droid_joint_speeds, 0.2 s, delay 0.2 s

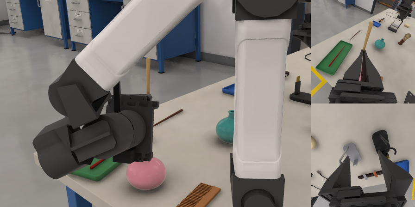R joints 1 27 73 83 91 0, 398 -296 916, -4 -2 -100, -2 100 -2, 75. L joints -52 0 132 72 20 63, 311 340 970, 65 -69 -32, -73 -68 -1, 4. Camera -254 651 1206, 81 -47 -36, -52 -85 -5

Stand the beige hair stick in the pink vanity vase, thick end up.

[0.00, 0.00, 0.00, 0.00, 0.00, 0.00, 0.00, -0.04, 0.08, 0.04, -0.13, 0.00, 0.09, 1.00]
